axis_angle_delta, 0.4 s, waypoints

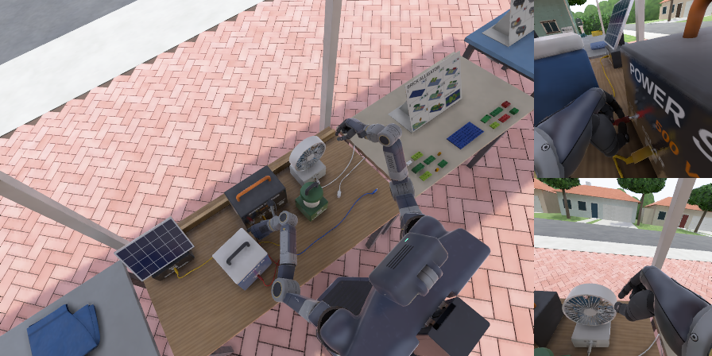R 581 -367 368, 43 41 -80, 87 -43 25, 0, tips 15 35 125, 16 58 125, 6 43 74, -10 40 66, -22 39 60. L 658 136 35, 53 4 -85, -17 -97 -15, 0, tips 15 -36 106, 19 -56 108, 6 -46 63, -10 -43 56, -22 -42 50. Base. Camera 122 294 1426, 44 -24 -87, -67 -74 -13

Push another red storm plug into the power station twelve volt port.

right position: -0.1 0.0 0.0; rotation: -0.92 -0.39 -0.02 0.1; gripper: 0.1; thumb: 0.0 0.0 0.0; index: 0.0 0.0 0.0; middle: 0.0 0.0 0.0; ring: 0.0 0.0 0.0; little: 0.0 0.0 0.0
left position: -0.5 0.2 -0.2; rotation: 0.13 0.95 0.27 0.1; gripper: 0.1; thumb: 0.3 -0.7 -0.3; index: 0.1 0.7 -0.3; middle: 0.0 0.0 0.0; ring: 0.0 0.0 0.0; little: 0.1 0.1 0.0
base: 0.0 0.0 0.0
